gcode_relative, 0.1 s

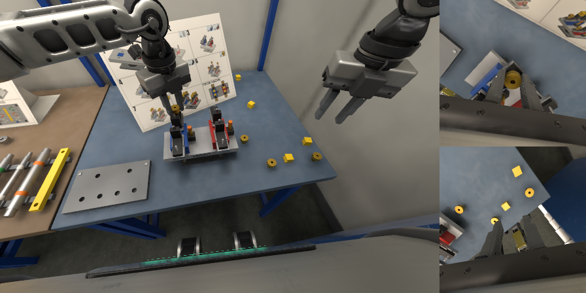R 345 -285 186, 0 1 -100, -41 -91 -1, 34. L 467 87 134, 0 0 -100, 60 -80 0, 26. Base. Head -6 54. Camera 112 -7 425, 58 -6 -81, -10 -100 0

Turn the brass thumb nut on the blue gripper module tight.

T2 G91 G1 X0.0 Y0.0 Z0.0 A0.0 B0.1 C-12.7 S0.0
